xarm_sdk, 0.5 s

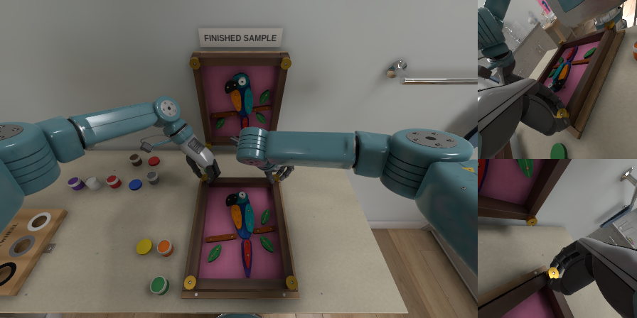R 524 -115 61, 0 0 -100, 48 -88 0, 17, tips 11 31 124, 24 62 124, 6 62 125. L 526 105 62, 1 -1 -100, 44 90 -1, 17, tips 18 -30 124, 24 -63 125, 6 -60 124. Base. Head 0 49. Camera 165 0 553, 66 0 -75, 0 -100 0
right.set_servo_cartesian([523.6, -114.9, 61.3, -179.9, 0.1, 28.8])
right.set_gripper_position(147)
right.move_thumb(11.3, 30.6, 123.9)
right.move_index(23.7, 62.5, 124.4)
right.move_middle(5.8, 62.1, 125.2)
left.set_servo_cartesian([526.4, 104.6, 62.4, -179.7, 0.5, 154.1])
left.set_gripper_position(147)
left.move_thumb(17.9, -30.1, 124.2)
left.move_index(23.8, -63.4, 125.4)
left.move_middle(6.1, -60.0, 124.2)
base.move(0.0, 0.0, 0.0)
head.move(0.0, 48.6)

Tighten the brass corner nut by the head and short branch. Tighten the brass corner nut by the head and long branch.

right.set_servo_cartesian([524.0, -115.3, 61.9, -180.0, 0.0, 28.8])
right.set_gripper_position(189)
right.move_thumb(11.0, 27.9, 124.4)
right.move_index(23.9, 65.2, 124.8)
right.move_middle(5.9, 64.4, 125.5)
left.set_servo_cartesian([522.9, 105.2, 62.4, -179.8, -0.1, 153.7])
left.set_gripper_position(192)
left.move_thumb(17.6, -27.1, 124.5)
left.move_index(24.0, -66.6, 125.2)
left.move_middle(5.9, -62.9, 124.2)
base.move(0.2, -0.1, 0.0)
head.move(-0.1, 48.6)
